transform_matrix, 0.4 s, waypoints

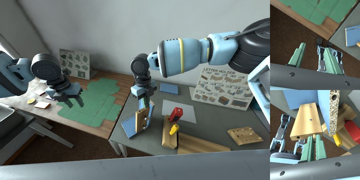R 395 -76 1047, -23 -15 -96, 54 -84 0, 6. L 406 272 1058, 0 1 -100, 0 -100 -1, 44. Base. Head -3 45. Camera 126 -4 1421, 71 -4 -70, -5 -100 0
right matrix: 0.806 0.545 -0.230 0.395 0.524 -0.839 -0.149 -0.076 -0.275 0.000 -0.962 1.047; gripper: 0.006
left matrix: 1.000 0.004 -0.004 0.406 0.004 -1.000 0.006 0.272 -0.004 -0.006 -1.000 1.058; gripper: 0.044
base: 0.000 0.000 0.000
head: -0.052 0.778

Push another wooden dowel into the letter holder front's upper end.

right matrix: 0.814 0.537 -0.221 0.395 0.517 -0.843 -0.148 -0.076 -0.266 0.006 -0.964 1.040; gripper: 0.000
left matrix: 1.000 0.003 -0.003 0.406 0.003 -1.000 0.007 0.272 -0.003 -0.007 -1.000 1.058
base: 0.000 0.000 0.001
